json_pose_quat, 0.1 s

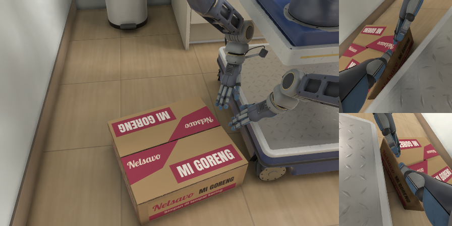R 316 26 185, -37 0 -93, 70 66 -28, 25, tips 47 87 62, 23 121 81, 4 129 85, -15 122 82. L 286 165 184, -31 -19 -93, -94 21 27, 24, tips 47 -87 62, 22 -118 84, 3 -129 85, -15 -122 82. Camera 649 767 855, -8 -71 -70, -99 12 -1
{"right": {"position": [0.316, 0.026, 0.185], "rotation": [0.170, -0.405, -0.895, 0.078], "gripper": 0.025, "thumb": [0.047, 0.087, 0.062], "index": [0.023, 0.121, 0.081], "middle": [0.004, 0.129, 0.085], "ring": [-0.015, 0.122, 0.082]}, "left": {"position": [0.286, 0.165, 0.184], "rotation": [0.182, 0.627, -0.757, -0.026], "gripper": 0.024, "thumb": [0.047, -0.087, 0.062], "index": [0.022, -0.118, 0.084], "middle": [0.003, -0.129, 0.085], "ring": [-0.015, -0.122, 0.082]}}

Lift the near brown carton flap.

{"right": {"position": [0.311, 0.027, 0.165], "rotation": [0.178, -0.394, -0.898, 0.078], "thumb": [0.048, 0.087, 0.062], "index": [0.023, 0.121, 0.082]}, "left": {"position": [0.277, 0.154, 0.165], "rotation": [0.192, 0.624, -0.757, -0.027], "gripper": 0.023, "index": [0.022, -0.120, 0.082]}}
